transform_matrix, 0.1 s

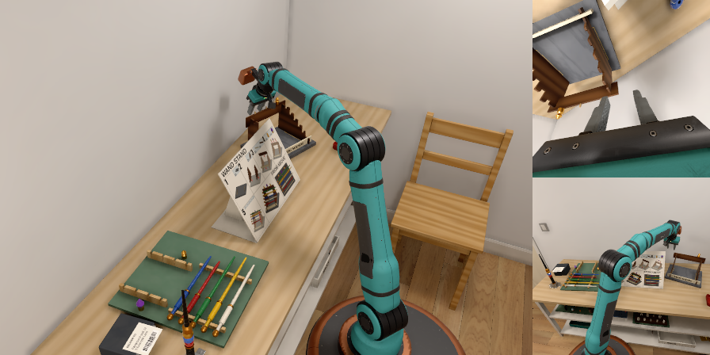R 801 -476 1009, 40 -18 -90, 41 91 0, 42. Camera -17 1121 2004, 34 -72 -60, -90 -44 2
matrix: -0.819 0.411 0.401 0.801 0.369 0.912 -0.182 -0.476 -0.440 -0.001 -0.898 1.009; gripper: 0.042

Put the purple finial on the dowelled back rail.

matrix: -0.864 0.280 0.419 0.802 0.255 0.960 -0.116 -0.409 -0.435 0.006 -0.901 1.015
